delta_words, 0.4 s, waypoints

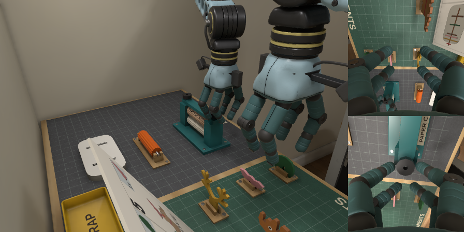R 108 301 578, 0 100 0, 82 0 57, 30, tips 19 -24 131, 19 23 131, -19 14 129, -19 -14 129. L 146 217 319, 1 100 0, -89 0 -46, 40, tips 19 28 131, 19 -28 131, -19 -28 131, -19 28 131. Base. Camera 411, -1 46 89, 100 3 0

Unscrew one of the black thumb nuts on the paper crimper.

R left 20 near 1 cw 64 open 2t500500500i500501500m500509502r500492502 L right 0t500500500i500500500m500500500r500500500 B500500500
